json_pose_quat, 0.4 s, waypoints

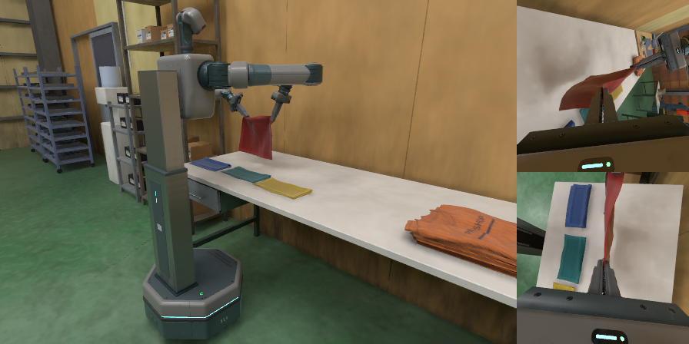R 570 -89 1112, -17 34 -93, 99 2 -17, 3. L 568 151 1112, 0 -82 -57, -14 -57 81, 4. Base. Camera -791 -1391 1356, 66 69 -30, 72 -69 -1
{"right": {"position": [0.570, -0.089, 1.112], "rotation": [0.181, -0.696, -0.692, -0.061], "gripper": 0.003}, "left": {"position": [0.568, 0.151, 1.112], "rotation": [0.461, 0.884, -0.063, 0.034], "gripper": 0.004}, "base": [0.000, 0.000, 0.000]}

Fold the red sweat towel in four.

{"right": {"rotation": [0.182, -0.696, -0.692, -0.060], "gripper": 0.000}, "left": {"gripper": 0.000}}
